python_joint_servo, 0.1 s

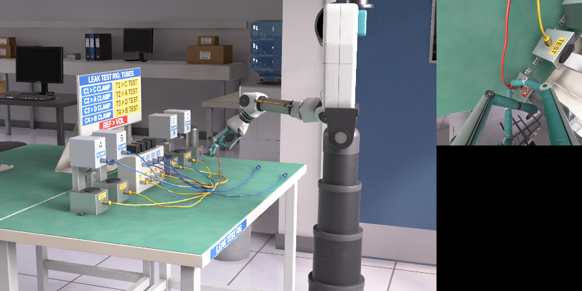R joints -2 41 22 79 48 -54 -16, 523 -726 35, 64 -12 -75, 74 -13 66, 37, tips 0 53 154, 11 4 199, -10 3 198. Torso joints 467. Base. Camera -22 1854 562, 20 -96 -18, -98 -20 0
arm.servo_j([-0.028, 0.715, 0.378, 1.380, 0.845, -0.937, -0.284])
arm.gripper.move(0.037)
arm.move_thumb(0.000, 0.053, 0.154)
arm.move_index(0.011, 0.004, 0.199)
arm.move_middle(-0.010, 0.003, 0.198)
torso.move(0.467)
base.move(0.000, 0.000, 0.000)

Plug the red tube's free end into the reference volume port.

arm.servo_j([-0.022, 0.712, 0.372, 1.378, 0.838, -0.937, -0.279])
arm.gripper.move(0.023)
arm.move_index(0.004, 0.002, 0.197)
arm.move_middle(-0.003, 0.003, 0.196)
